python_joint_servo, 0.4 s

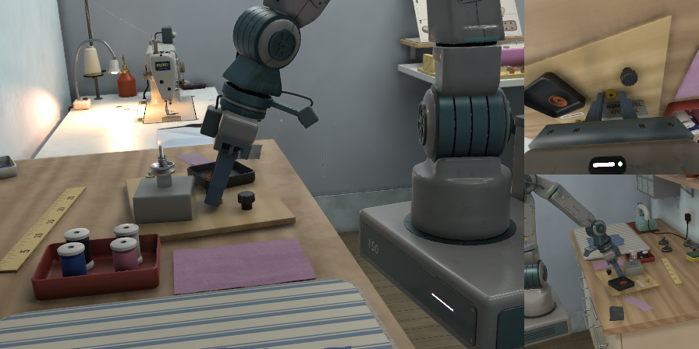R joints 113 2 111 139 -20 21 31, 431 -37 28, 36 -10 -93, 27 96 0, 28. Torso joints 442. Camera 609 788 310, -27 -91 -30, -95 30 -5
arm.servo_j([1.973, 0.040, 1.941, 2.433, -0.353, 0.373, 0.542])
arm.gripper.move(0.028)
torso.move(0.442)

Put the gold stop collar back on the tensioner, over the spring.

arm.servo_j([1.971, 0.038, 1.939, 2.433, -0.349, 0.372, 0.537])
arm.gripper.move(0.015)
